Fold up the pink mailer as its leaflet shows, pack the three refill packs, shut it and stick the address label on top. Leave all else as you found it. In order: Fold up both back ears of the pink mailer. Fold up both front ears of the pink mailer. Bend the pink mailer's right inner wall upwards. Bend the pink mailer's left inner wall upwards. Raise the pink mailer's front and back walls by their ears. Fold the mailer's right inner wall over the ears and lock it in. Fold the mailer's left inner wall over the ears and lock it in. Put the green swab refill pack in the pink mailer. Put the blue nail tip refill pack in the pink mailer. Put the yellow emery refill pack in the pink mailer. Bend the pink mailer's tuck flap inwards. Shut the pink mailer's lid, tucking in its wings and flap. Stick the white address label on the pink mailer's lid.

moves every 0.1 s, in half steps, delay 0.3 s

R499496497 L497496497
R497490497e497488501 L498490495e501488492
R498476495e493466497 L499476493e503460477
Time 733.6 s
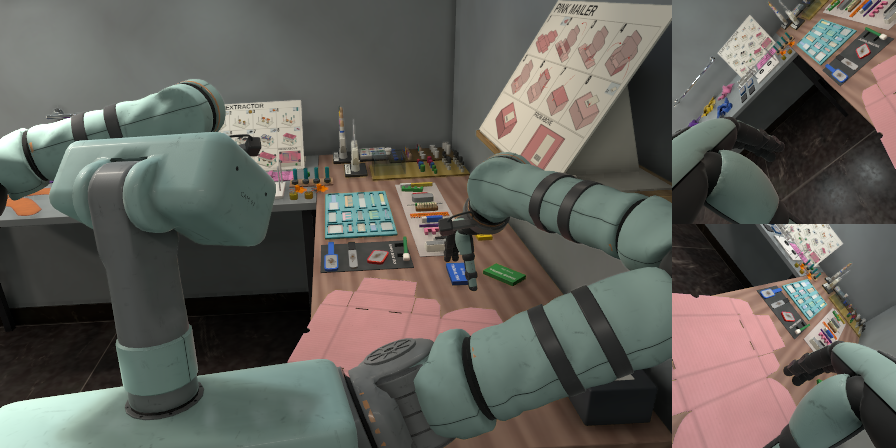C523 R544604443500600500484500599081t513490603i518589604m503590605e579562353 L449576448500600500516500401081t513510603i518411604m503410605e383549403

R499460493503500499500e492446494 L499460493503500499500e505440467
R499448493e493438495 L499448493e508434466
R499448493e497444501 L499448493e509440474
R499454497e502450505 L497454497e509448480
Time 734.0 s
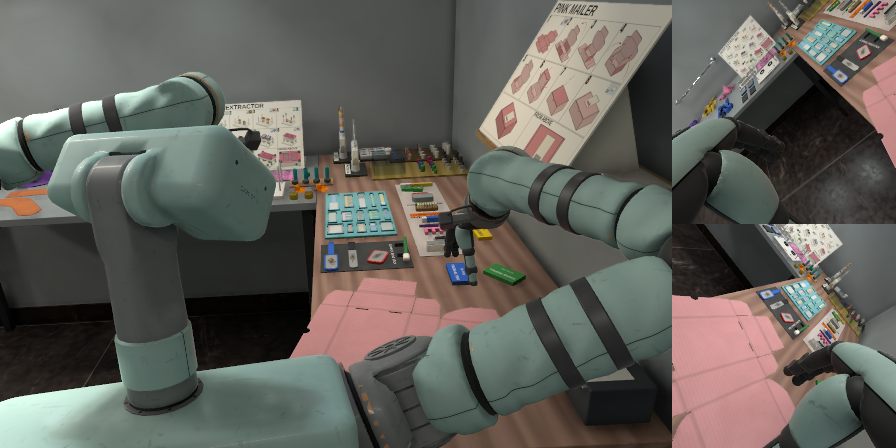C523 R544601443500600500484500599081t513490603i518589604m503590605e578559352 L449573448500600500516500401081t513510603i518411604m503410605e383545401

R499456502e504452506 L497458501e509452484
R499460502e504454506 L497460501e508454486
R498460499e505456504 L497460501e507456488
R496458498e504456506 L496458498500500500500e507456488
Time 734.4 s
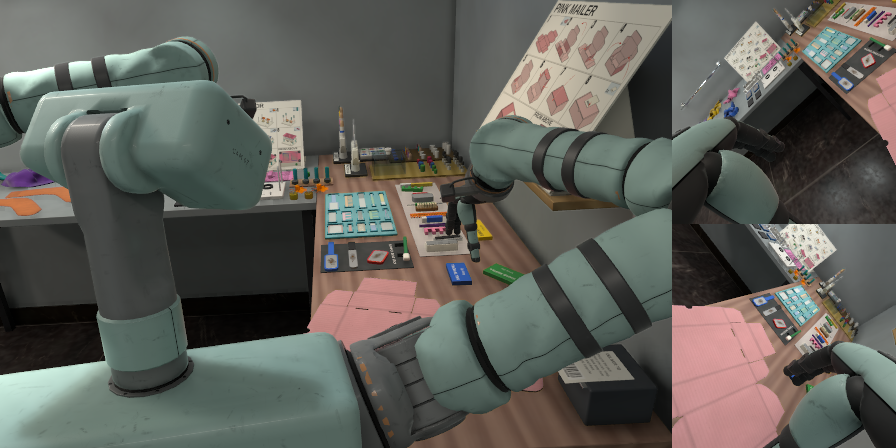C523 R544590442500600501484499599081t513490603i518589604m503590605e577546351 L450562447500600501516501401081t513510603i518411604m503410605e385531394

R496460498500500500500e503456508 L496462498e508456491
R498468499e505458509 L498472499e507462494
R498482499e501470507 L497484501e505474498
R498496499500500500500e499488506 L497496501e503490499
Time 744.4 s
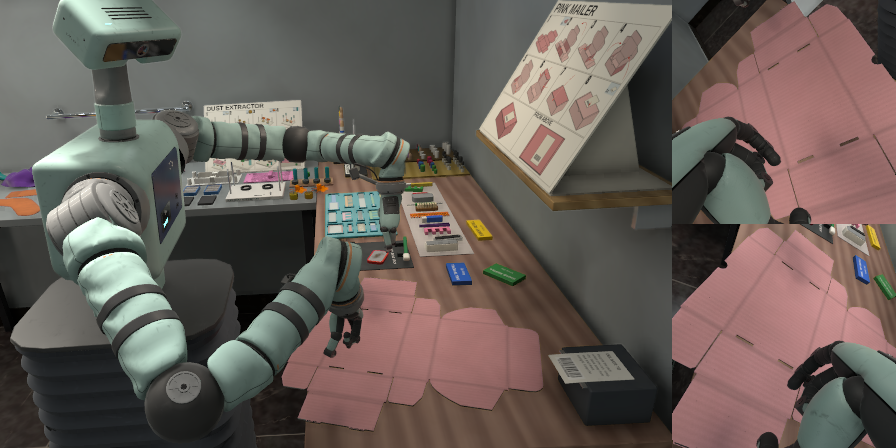C523 R494644443481596479546528584029t513511591i513568591m505537563e448608377 L520634530495593536495464593029t513489590i513432592m505463562e469586582

R504576502e469542526 L502602505493510497500
R498562499 L500574500499504497500
R498542499 L498544499
R498526499 L496526498
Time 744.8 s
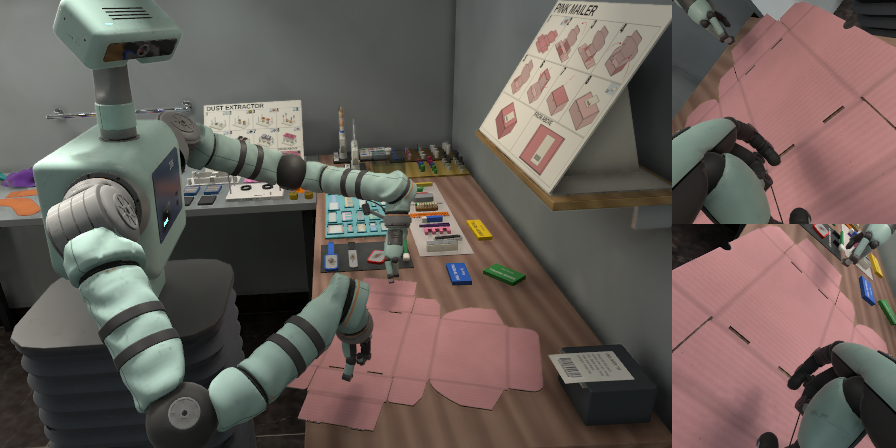C523 R499660448492598484539518590029t513511591i513568591m505537563e442623385 L524659534501598517512483598029t513489590i513432592m505463562e463603580

R498516499 L497516501
R504506500499498497500 L495506502500498500500
R512500498499492497500 L489500504500494500500
R525496498500484500500 L479498508500484500500
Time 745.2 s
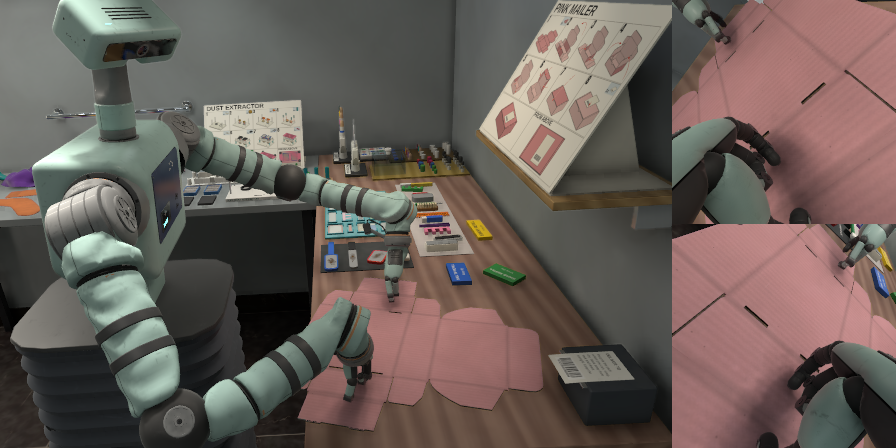C523 R499669448492598484539517590029t513511591i513568591m505537563e438627388 L524669534502598517513483598029t513489590i513432592m505463562e462608575

R538496497500478500500 L469498511500476500500
R546496500500474500500 L462496512500474500500
R545498502500472500500 L460496511500474500500
R536498502501478498500 L468498508500478500500
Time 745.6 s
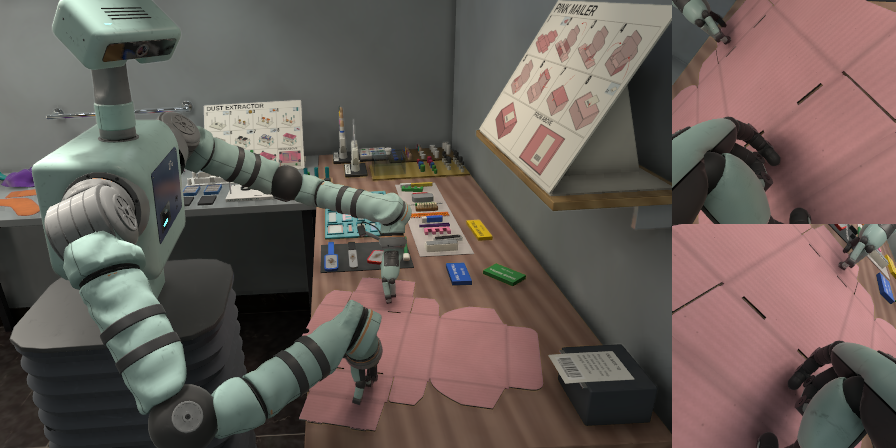C523 R504670447494598484531517593029t513511591i513567591m505537563e441627390 L521670535501598517504483598028t513489590i513433592m505463562e460610578

R526494500499484497500 L476494505500484500500
R513482501 L487482501500492500500
R510466502504498500500 L503468497494498499500
R538454508523500497500 L538456492477500497500
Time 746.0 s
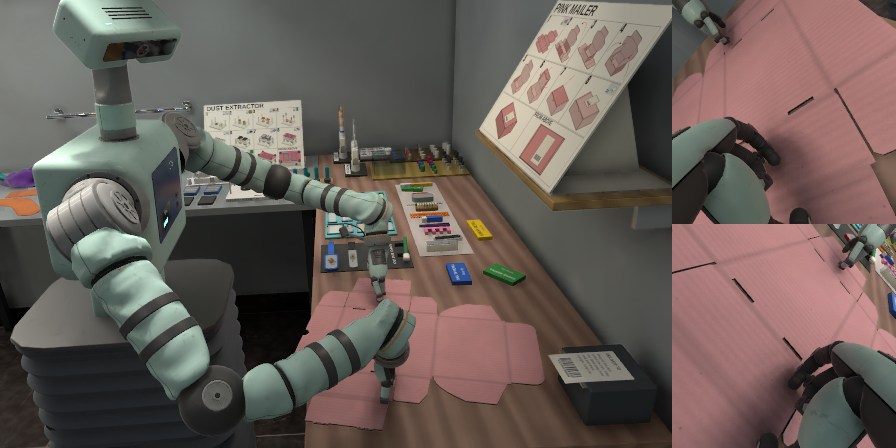C523 R513670447497599483514517598029t513511591i513567591m505537563e450623395 L513670537498598518487482597028t513489590i513433592m505463562e452612588

R572452516537500496500 L573452488465500496500
R591468516530500496500 L592466490469500495500
R589482510519500495500 L588482492480500496500
R550492504510502498500 L553492494490500498500
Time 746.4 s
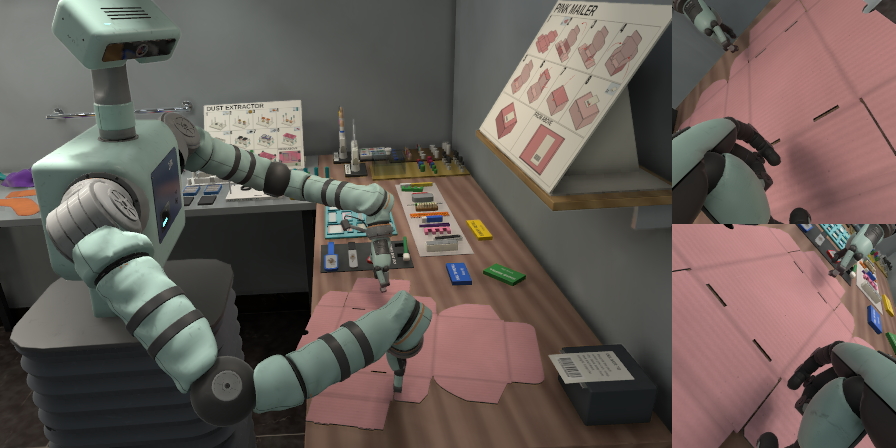C523 R520663449499600494512506599029t513511591i513568591m505537563e454621396 L518663535499600506484494599029t513489590i513432592m505463562e452611589

R513494501
hold
L493494501
hold
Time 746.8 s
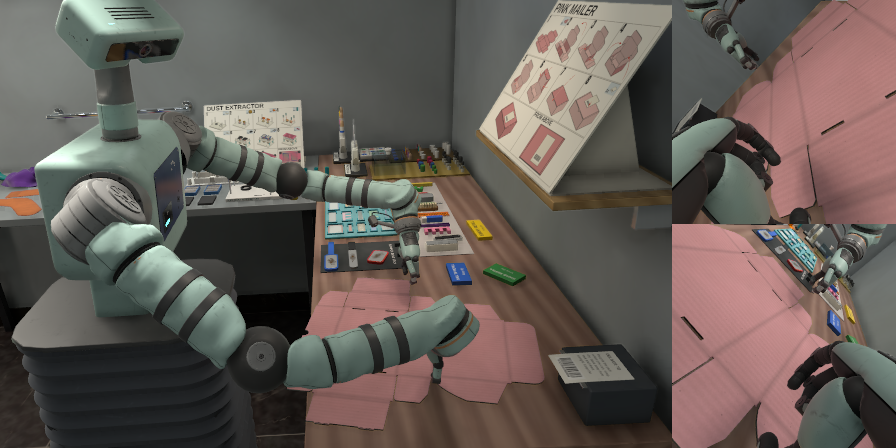C523 R535660452500600507512493599029t513511591i513568591m505537563e465616406 L534660534500600493484507598029t513489590i513432592m505463562e462607577

hold
hold
L498496499
hold
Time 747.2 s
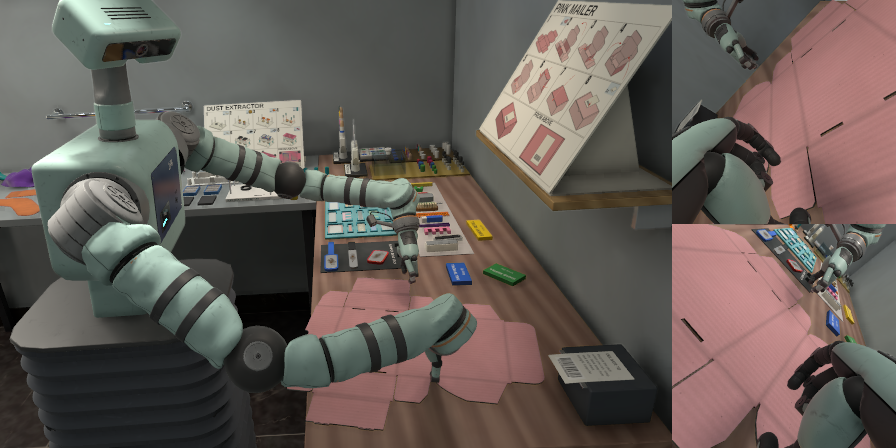C523 R535659452501600507512493599029t513511591i513568591m505537563e464616406 L533659534501600493484507599029t513489590i513432592m505463562e462607577

hold
hold
R494498498497500501500 L496498500503500499500
R477504492486508503500 L490504498513510499500
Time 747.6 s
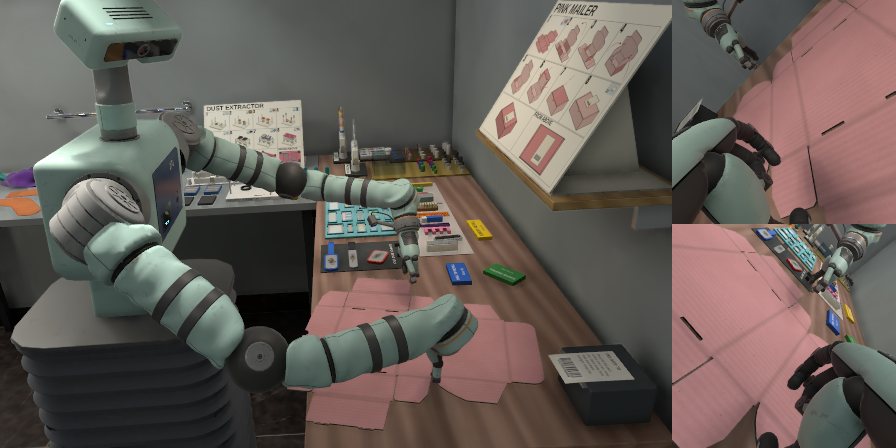C523 R535659452501600507512493599029t513511591i513568591m505537563e465616406 L533659534501600493484507599029t513489590i513432592m505463562e462607577

R459510484476518505500e473518473 L483510495526518500500
R451514481471522507500 L477512492530522500500
R454518480471522507500 L475514492530522502500
R461526483475520507500 L481524494525520502500
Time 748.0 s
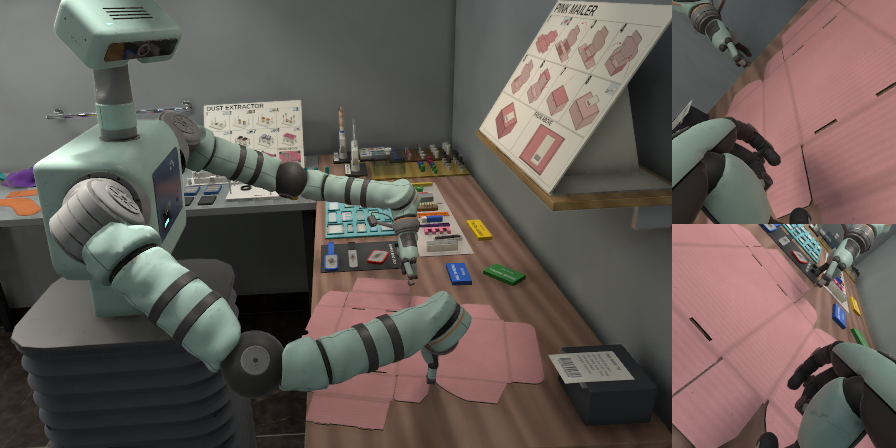C523 R533660451500600502515498599029t513511591i513568591m505537563e463616404 L533660534501600497487503599029t513489590i513432592m505463562e462607576

R470532489481516505500 L485532495522516501500
R481530494488508503500 L489530500
R494520499 L496520500
R502510501500498500500 L494510504500498500500
